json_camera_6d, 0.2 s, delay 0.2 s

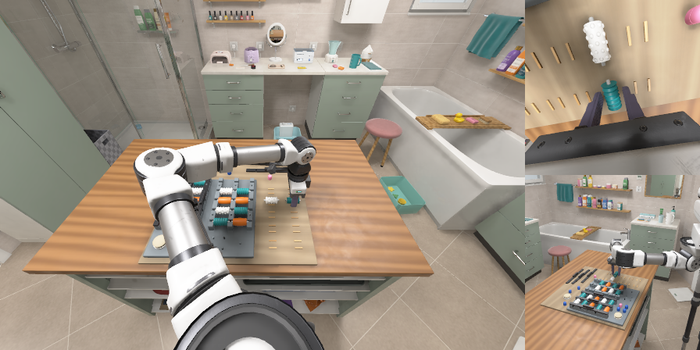R 114 89 711, 0 72 70, 1 -70 72, 36. Base. Camera 590, 0 -71 -70
{"arm": {"position": [0.114, 0.089, 0.711], "rotation": [-1.000, -0.001, 0.008, 0.006, -0.698, 0.716], "gripper": 0.036}, "base": [0.000, 0.000, 0.000]}

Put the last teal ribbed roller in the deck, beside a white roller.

{"arm": {"position": [0.114, 0.089, 0.710], "rotation": [-1.000, -0.002, 0.007, 0.006, -0.698, 0.716], "gripper": 0.000}, "base": [0.000, 0.000, 0.000]}
